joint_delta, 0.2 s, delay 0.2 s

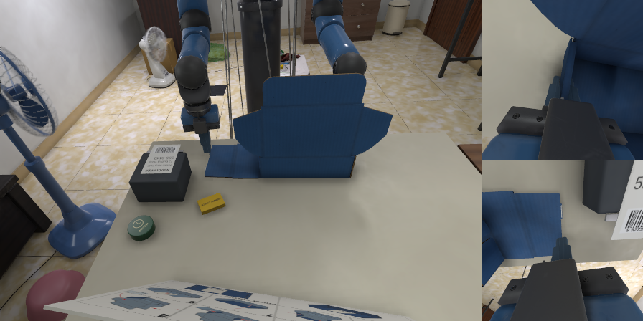R joints -7 9 85 0 -94 1, 487 -168 839, 0 0 -100, 10 -100 0, 0. L joints 0 -2 90 2 -57 -3, 531 211 825, 50 -2 -86, -4 -100 0, 14. Torso joints 769. Base. Camera 1109 -7 1323, -75 -8 -65, -4 100 -8

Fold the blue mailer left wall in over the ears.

R516512471496520569501 L501497495503513497498 B500500500
